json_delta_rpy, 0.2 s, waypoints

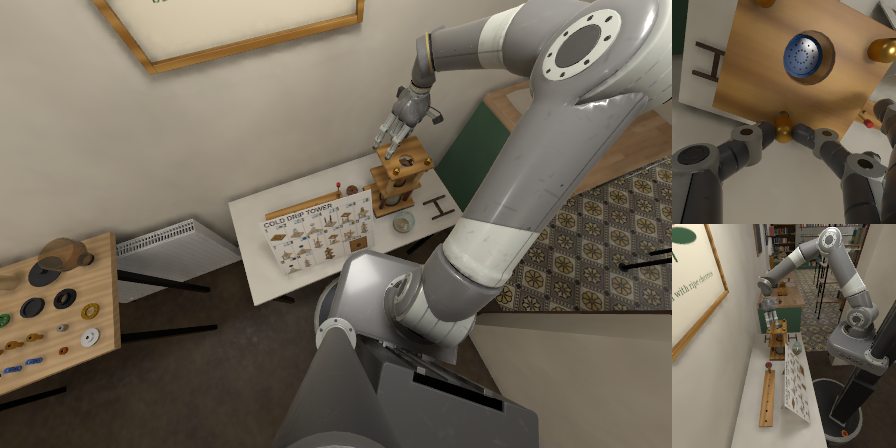R 621 116 359, 0 0 -100, -83 56 0, 14, tips 0 -20 175, 30 94 176, 0 18 177, -30 95 176. Base. Head 17 69. Camera -6 173 995, 35 10 -93, 29 -96 0

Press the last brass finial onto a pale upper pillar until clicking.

{"arm": {"position": {"x": 0.4, "y": -0.9, "z": -5.1}, "grip": 0.00, "thumb": {"thumb_x": 0.0, "thumb_y": 22.6, "thumb_z": -10.4}, "middle": {"middle_x": 0.0, "middle_y": -36.4, "middle_z": -19.8}, "ring": {"ring_x": 0.0, "ring_y": -0.1, "ring_z": 0.0}}, "head": {"pan": -0.1, "tilt": 0.0}}
